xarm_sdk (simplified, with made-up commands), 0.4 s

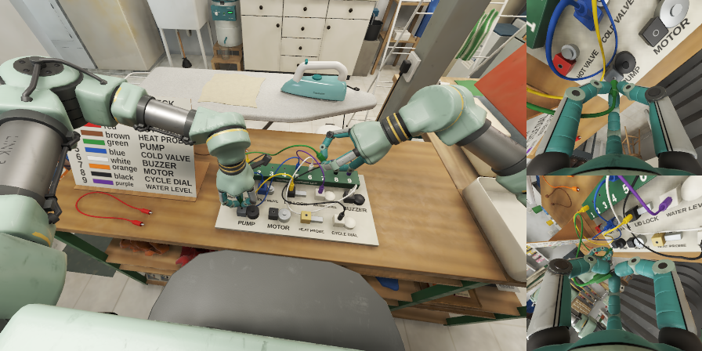R 470 -98 1014, 0 71 -71, -87 -35 -35, 10, tips 0 -15 132, 9 5 130, -12 7 132. L 406 109 902, 1 -2 -100, -35 -94 1, 7, tips 0 13 146, 10 -7 145, -7 -5 145. Base. Camera 102 8 1406, 62 7 -78, 12 -99 0
right.set_servo_cartesian([469.9, -97.8, 1014.1, -153.7, 37.8, -51.0])
right.set_gripper_position(60)
right.move_thumb(0.0, -15.1, 132.1)
right.move_index(8.7, 4.7, 130.1)
right.move_middle(-12.1, 7.3, 132.2)
left.set_servo_cartesian([406.1, 109.3, 901.8, 179.2, -0.7, -20.4])
left.set_gripper_position(40)
left.move_thumb(0.0, 12.8, 145.8)
left.move_index(10.4, -6.7, 145.3)
left.move_middle(-7.3, -4.9, 145.3)
base.move(0.0, 0.0, 0.0)

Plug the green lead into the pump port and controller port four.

right.set_servo_cartesian([469.6, -97.9, 1014.2, -153.7, 37.8, -51.0])
right.set_gripper_position(42)
right.move_thumb(0.0, -12.8, 130.9)
right.move_index(8.7, 4.8, 130.1)
right.move_middle(-10.8, 4.3, 130.9)
left.set_servo_cartesian([406.2, 109.1, 878.3, 179.2, -0.9, -20.4])
left.set_gripper_position(129)
left.move_thumb(0.0, -11.5, 130.7)
left.move_index(-18.2, 10.4, 121.3)
left.move_middle(20.4, 11.7, 120.4)
